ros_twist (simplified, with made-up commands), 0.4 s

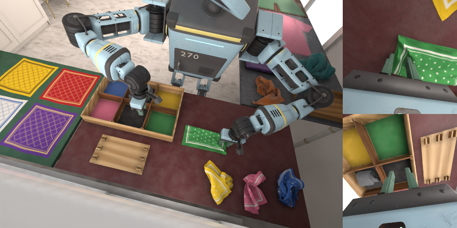R 426 -209 168, 0 1 -100, 100 -1 0, 30. L 427 242 18, 0 -1 -100, 0 -100 1, 31. Base. Camera 785 -43 793, -51 -4 -86, -22 97 9

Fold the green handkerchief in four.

right_twist: {linear: {x: 0.000, y: 0.000, z: 0.000}, angular: {x: 0.00, y: 0.00, z: 0.00}}
right_gripper: {position: 0.030}
left_twist: {linear: {x: 0.001, y: -0.016, z: 0.006}, angular: {x: 0.03, y: -0.01, z: 0.00}}
left_gripper: {position: 0.042}
cmd_vel: {linear: {x: 0.000, y: 0.000}, angular: {z: 0.000}}
